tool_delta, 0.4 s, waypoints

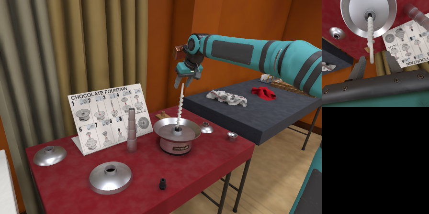R 115 287 939, -21 89 42, -89 0 -45, 50. Camera 637, 2 40 92, 100 -5 0

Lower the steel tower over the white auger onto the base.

R487548453497501493526
